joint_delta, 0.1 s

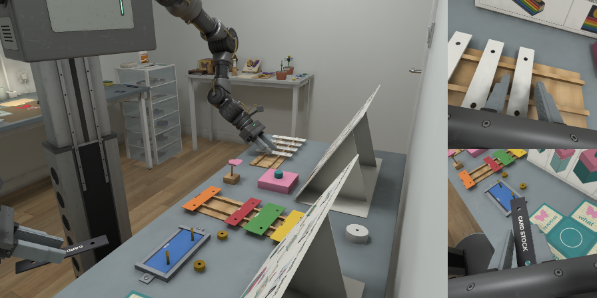R joints 48 62 -83 94 -26 21 -140, 472 -291 144, 21 76 -62, 96 -27 0, 27. L joints -26 62 -51 98 47 -24 -115, 289 528 28, 75 22 -63, 28 -96 0, 38. Torso joints 884. Base. Camera 990 -407 487, -66 65 -37, 71 70 -3

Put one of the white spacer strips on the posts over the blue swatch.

R500500500500500500500495 L500500500500500500500483 B500500500
